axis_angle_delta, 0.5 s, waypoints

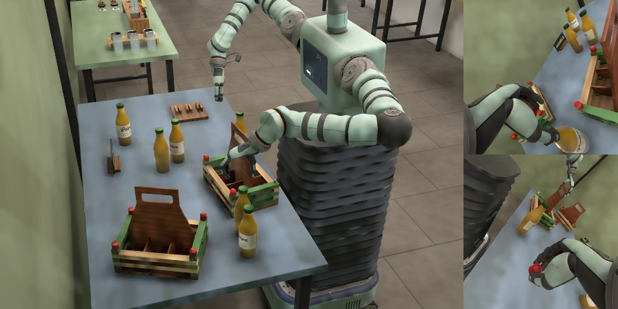R 334 -305 133, 0 -1 -100, 37 93 -1, 13, tips 13 27 104, 18 52 106, 3 52 105. L 447 302 198, 0 -1 -100, -93 36 0, 53, tips 13 -6 105, 18 -72 105, 3 -72 105. Base. Camera 802 1418 1019, -24 -81 -54, -96 29 -1

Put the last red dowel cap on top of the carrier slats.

right position: -0.6 12.8 7.0; rotation: 0.22 0.06 0.97 2.3; gripper: 0.0; thumb: 0.1 0.5 -0.1; index: -0.1 -0.5 -0.1; middle: 0.0 0.0 0.0
left position: 0.0 2.8 -0.2; rotation: -0.08 0.03 -1.00 2.3; gripper: 5.4; thumb: 0.0 0.0 0.0; index: 0.0 0.0 0.0; middle: 0.0 0.0 0.0
